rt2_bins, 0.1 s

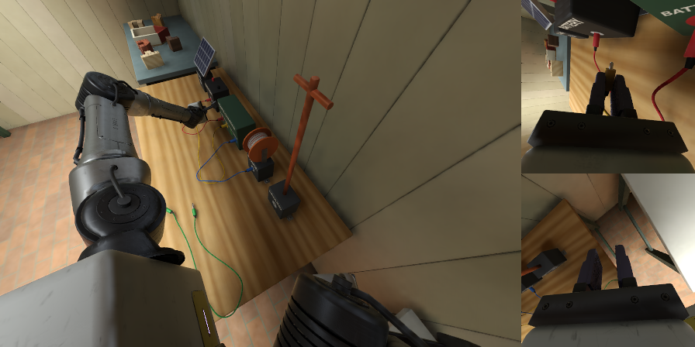R 296 -31 338, 43 -21 -88, -44 -90 0, 23. L 272 887 90, 39 80 -46, 0 -50 -87, 12. Base. Head 63 57. Camera 192 61 679, 25 48 -84, 89 -45 0

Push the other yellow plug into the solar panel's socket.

0 128 128 128 128 128 128 193 128 128 128 128 128 128 255 128 148 128 128 128
